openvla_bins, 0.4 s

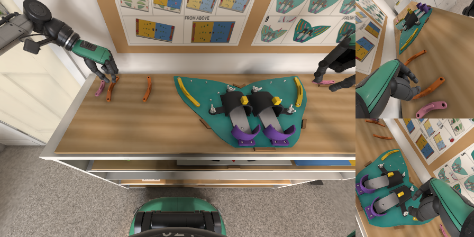R 349 -86 302, 0 58 82, -52 -70 49, 8, tips 15 30 124, 15 63 126, 6 44 74, -10 40 66, -21 39 59. L -258 -147 494, 3 57 82, -100 5 0, 1, tips 15 -35 124, 16 -59 126, 6 -44 74, -10 -40 66, -22 -39 60. Base. Head 0 43. Camera 383, 0 -57 -82

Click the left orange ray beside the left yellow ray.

128 128 128 128 128 128 22 128 128 128 128 128 128 128 128 128 128 128 128 128 128 128 117 131 134 129 130 131 3 128 128 128 128 128 128 128 128 128 128 128 128 128 128 128 128 128 128 128 128
